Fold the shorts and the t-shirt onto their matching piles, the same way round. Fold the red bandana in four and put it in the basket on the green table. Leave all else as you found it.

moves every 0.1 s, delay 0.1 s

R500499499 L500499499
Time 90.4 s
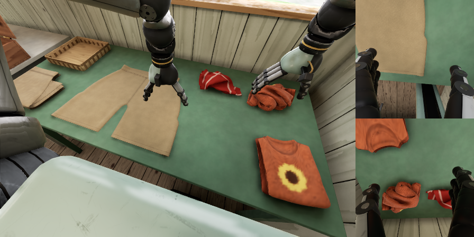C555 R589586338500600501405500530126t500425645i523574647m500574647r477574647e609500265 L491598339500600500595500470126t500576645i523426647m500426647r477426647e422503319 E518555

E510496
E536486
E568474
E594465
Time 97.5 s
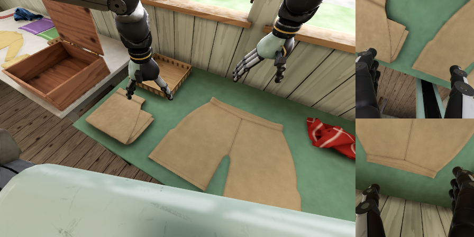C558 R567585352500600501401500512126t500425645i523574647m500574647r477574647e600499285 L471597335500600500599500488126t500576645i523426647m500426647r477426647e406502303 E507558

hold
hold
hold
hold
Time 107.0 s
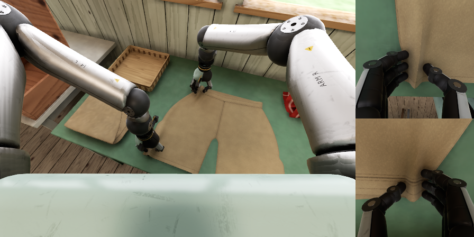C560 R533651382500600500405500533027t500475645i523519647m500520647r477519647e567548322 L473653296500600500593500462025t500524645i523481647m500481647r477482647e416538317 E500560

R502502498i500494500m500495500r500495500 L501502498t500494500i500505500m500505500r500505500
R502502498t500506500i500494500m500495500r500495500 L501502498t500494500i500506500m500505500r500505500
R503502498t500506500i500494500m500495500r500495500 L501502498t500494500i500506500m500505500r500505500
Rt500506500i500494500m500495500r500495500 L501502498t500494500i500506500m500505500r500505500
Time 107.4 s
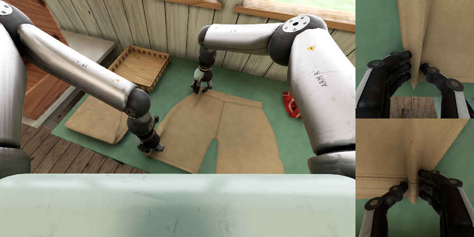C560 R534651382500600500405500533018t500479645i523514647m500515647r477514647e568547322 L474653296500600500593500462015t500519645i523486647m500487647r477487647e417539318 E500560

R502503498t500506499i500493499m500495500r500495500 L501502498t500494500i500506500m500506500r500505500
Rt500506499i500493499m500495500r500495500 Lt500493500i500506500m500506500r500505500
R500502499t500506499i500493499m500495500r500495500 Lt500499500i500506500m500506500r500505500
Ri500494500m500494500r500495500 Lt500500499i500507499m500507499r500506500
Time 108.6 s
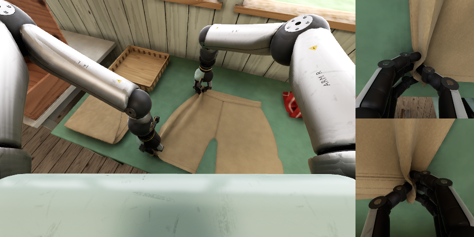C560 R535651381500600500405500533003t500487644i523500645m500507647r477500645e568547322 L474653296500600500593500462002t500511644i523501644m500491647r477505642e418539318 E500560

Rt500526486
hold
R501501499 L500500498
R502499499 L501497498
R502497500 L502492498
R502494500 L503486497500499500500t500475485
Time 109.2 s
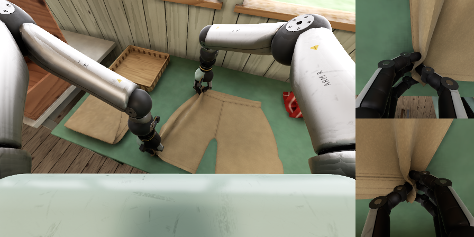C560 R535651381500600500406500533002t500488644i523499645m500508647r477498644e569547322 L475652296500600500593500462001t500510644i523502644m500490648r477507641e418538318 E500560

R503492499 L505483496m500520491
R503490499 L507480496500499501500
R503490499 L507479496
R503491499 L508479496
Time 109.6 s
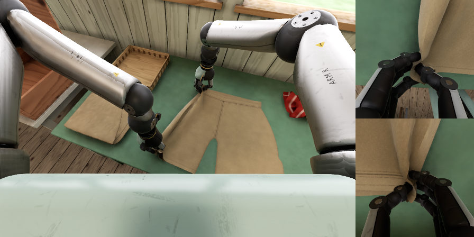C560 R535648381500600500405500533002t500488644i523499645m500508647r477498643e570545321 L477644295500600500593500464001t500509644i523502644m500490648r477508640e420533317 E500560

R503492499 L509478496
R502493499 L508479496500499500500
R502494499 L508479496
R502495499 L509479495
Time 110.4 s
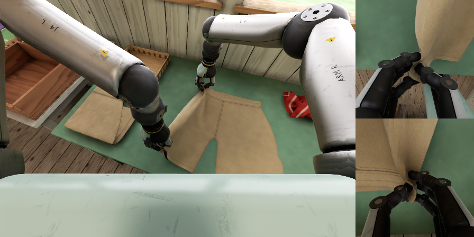C560 R536643380500600500405500533002t500488644i523498644m500508647r477497643e572542321 L485626292500600500594500465001t500508644i523502644m500489648r477508640e425518314 E500560

R502495499 L511481494
R502495500 L511482494
R502495500 L512482494
R502494500 L513483494
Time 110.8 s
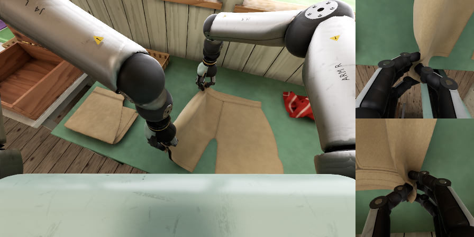C560 R537642380500600500406500533002t500488644i523498644m500508647r477497643e573541321 L490618290500600500594500465001t500508644i523502644m500489648r477508640e428512312 E500560

R502494499 L514484493500499500500
R503495499 L515484493
R503495500 L516484493
R503495500 L516485492
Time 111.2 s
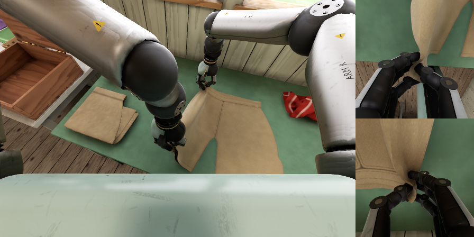C560 R537640380500600499405500533002t500488644i523498644m500508647r477497643e574540320 L497611288500600500594500466001t500508644i523502644m500489648r477508640e434508310 E500560

R503495500 L516486492
R503495500 L514488493500500500500
R502496500 L512490494
R502497500 L509493494e507494497
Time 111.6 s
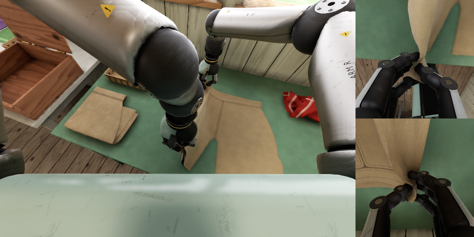C560 R538638379500600499405500533002t500488644i523497644m500508647r477497643e575539320 L503606286499600500594501466001t500508644i523501645m500489648r477508640e439504309 E500560

L505495496
L502497497
hold
hold
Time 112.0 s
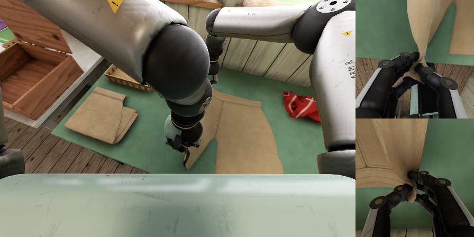C560 R538638379500600499405500533002t500488644i523497644m500508647r477497643e575538320 L506604285499600500594501466001t500508644i523501645m500489648r477508640e442502308 E500560

hold
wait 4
B499497500
B496488501
B492477503
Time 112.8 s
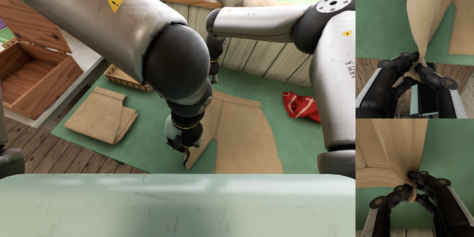C560 R539638379500600499405500533002t500488644i523497644m500508647r477497643e575538320 L506604285500600500594500466001t500508644i523501645m500489648r477508640e442502308 E500560

L503499496 B489466504
B485456504
B483448505
B481443506
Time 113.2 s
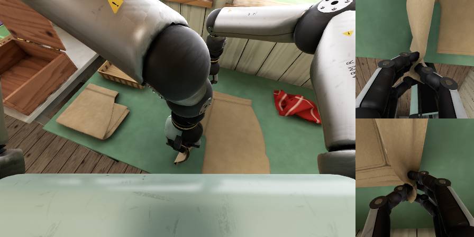C560 R539638379500600499406500533002t500488644i523497644m500508647r477497643e574538321 L506604284500600500594500466001t500508644i523501645m500489648r477508640e440502309 E500560

B480440507
B480438507
B480439506
B481443505
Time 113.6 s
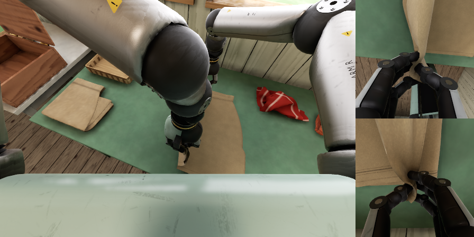C560 R538638379500600499405500533002t500488644i523497644m500508647r477497643e572538321 L506604285500600500594500466001t500508644i523501645m500489648r477508640e439502309 E500560

B483449505
B486457505
B489468503
B493478502
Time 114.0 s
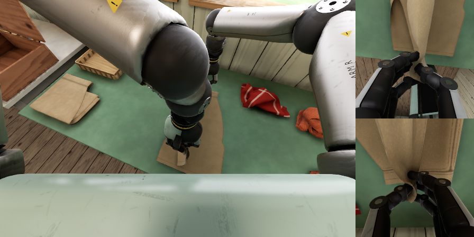C560 R538638380499600499406500533002t500488644i523497644m500508647r477497643e572539321 L505604285499600500594501466001t500508644i523501645m500489648r477508640e439502309 E500560

B497489501
hold
hold
hold
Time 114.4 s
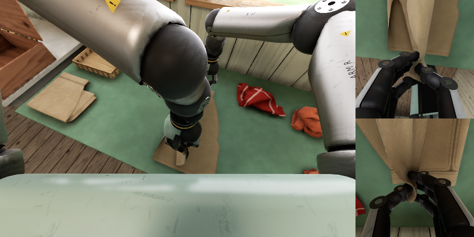C560 R538638379500600499405500533002t500488644i523497644m500508647r477497643e574539320 L505604285499600500594501466001t500508643i523501645m500489648r477508640e441502308 E500560

hold
hold
hold
hold
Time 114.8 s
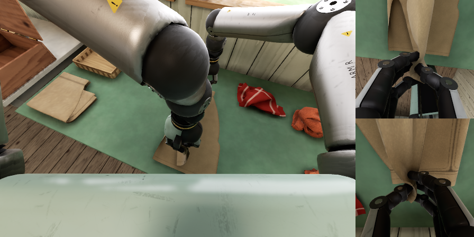C560 R538638379500600499405500533002t500488644i523497644m500508647r477497643e575538320 L506604285500600500594500466001t500508643i523501645m500489648r477508640e442502308 E500560

hold
R499499499500500500500 L499499499500500500500
hold
R499498500 L498499499
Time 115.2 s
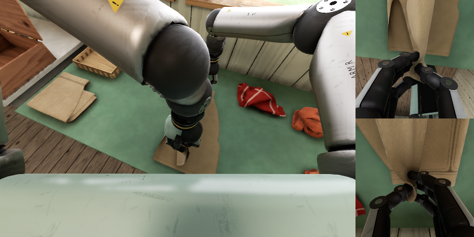C560 R538638379499600499406500533002t500488644i523497644m500508647r477497643e575538320 L506604285499600500594501466001t500508643i523501645m500489648r477508640e442502308 E500560

R497495501 L495498500
R493492502 L490497502499500500500
R489489504 L485495503
R486487504501501499500 L482495505499501500500i500510494
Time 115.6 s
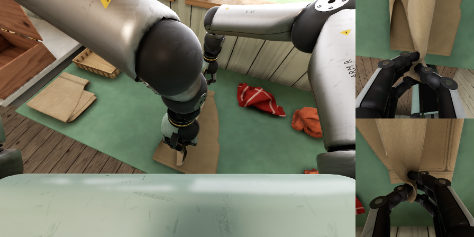C560 R536637379499600499406500533002t500489644i523497644m500508647r477497643e573538320 L504604286499600499594501466001t500508643i523501645m500489648r477508640e439502308 E500560

R484486505 L480494506498501500500
R483486505 L479495506
R482486506 L479496507498500500500
R482487505501501500500 L479497507498500501500
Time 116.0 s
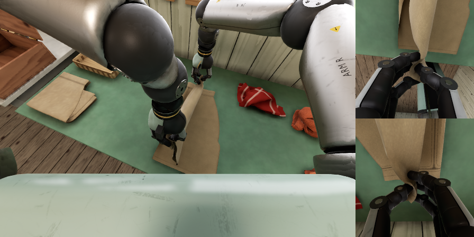C560 R529631382500600499406500534002t500489644i523497644m500508647r477497643e567536321 L495602289499600497594500466001t500508643i523501644m500489648r477508640e429503307 E500560

R482488505 L479498507498500501500
R482490504 L479499507
R481491505 L479499507499500500500
R481491505 L480500506498500501500i500508496e479502493
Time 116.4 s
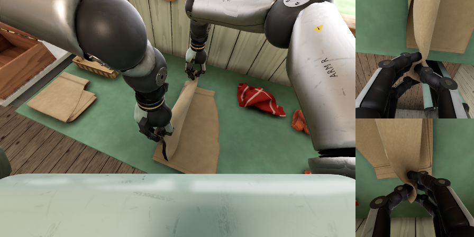C560 R521626384500600500406500535002t500489644i523496644m500509647r477497643e558535321 L485601292498600494594500466001t500507643i523503643m500489648r477508640e418504305 E500560

R481492505 L480500507
R483493504 L481500506499500501500
R485494503 L484501505
R488496502e473508495 L487501504499500500500m500522490
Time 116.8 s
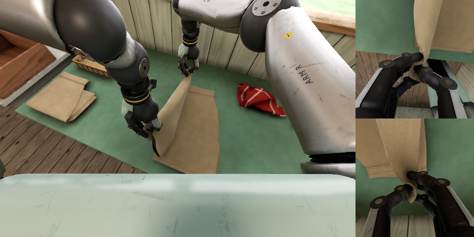C560 R513623387500600500406500535002t500489644i523496644m500509647r477497643e546537320 L477602296497600492594500466001t500507643i523504643m500489649r477508640e409505301 E500560

R492497501e480504495 L491500502
R495498500e487503497 L495500501
L499500500500500501500
hold
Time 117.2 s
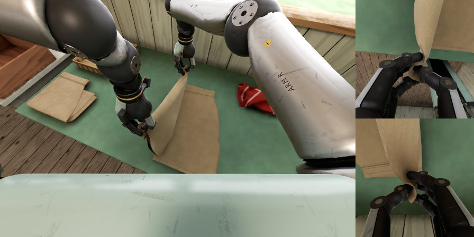C560 R509622388500600500406500534002t500489644i523496644m500509647r477497643e538538318 L473602297497600491594499466000t500506643i523505643m500488649r477508640e405507300 E500560

hold
hold
hold
R502499496
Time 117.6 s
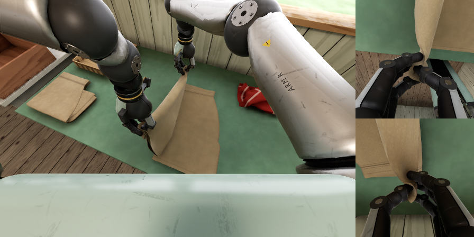C560 R509622388500600500406500534002t500489644i523496644m500509647r477497643e538538318 L473602297497599491594500466000t500506643i523505643m500488649r477508640e405507300 E500560

hold
hold
Lt500479487
hold
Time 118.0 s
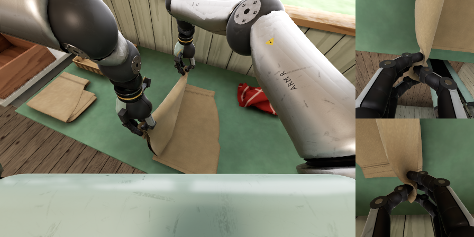C560 R509622388500600500406500535002t500489644i523496643m500509647r477497643e539538318 L473602297497599491594500466000t500506643i523505643m500488649r477508640e405507300 E500560

hold
R503500497 L502501497
R504501496 L504503496
R506503496 L507506495
R508505496 L510509493501500499500
R509507495 L512511492
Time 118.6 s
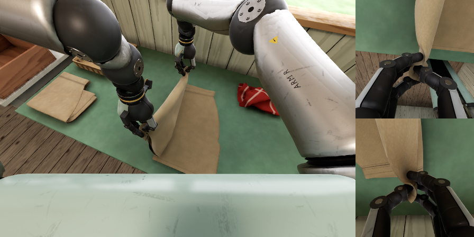C560 R510623388500600500406500535002t500489644i523496643m500509647r477497643e541538319 L474604296497599491594500466000t500506643i523505643m500488649r477508640e407507302 E500560

R509507494 L513512492501501500500
R510506494 L513512492501500500500
R510506495 L514511493502500499500
R509506495 L514512492
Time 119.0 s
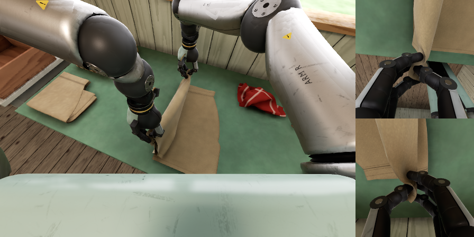C560 R514626386500600500406500535002t500489644i523496643m500509647r477497643e547537320 L479609293497600492594500466000t500506643i523505643m500488649r477508640e413510306 E500560

R508506495 L514512492
R508506495 L514511493
R509506495 L514511494501500500500
R508505495 L514511493
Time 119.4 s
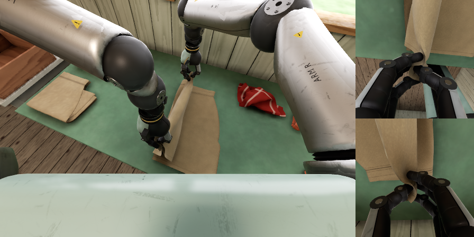C560 R517630385500600500406500535002t500489644i523496643m500509647r477497643e552538321 L486615291498600493594500465000t500506643i523505643m500488649r477508640e422513311 E500560

R508505495 L515511493e520505507
R508506495 L515511493501500499500
R509506495 L515511492
R508505495 L514511493
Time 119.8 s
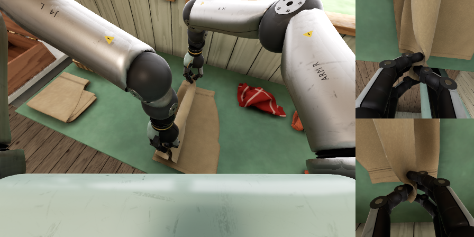C560 R521633384500600500406500535002t500489644i523496643m500509647r477497643e557538321 L492620288498600494594500465000t500506643i523505643m500488649r477508640e431515314 E500560

R508505495 L514511493501500500500
R508505496 L514511493
R508505496 L514511493501500499500
R508504496 L515511493501500499500
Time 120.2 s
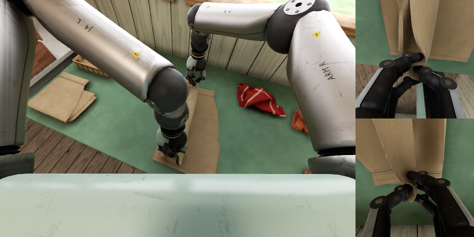C560 R524635382500600500406500535002t500489644i523496643m500509647r477497643e562539321 L498625285498600495594500465000t500506643i523505643m500488649r477508640e441519316 E500560

R507505495 L514511493
R508505495 L514511493
R508505495 L514511493501500499500
R507505496 L514511493
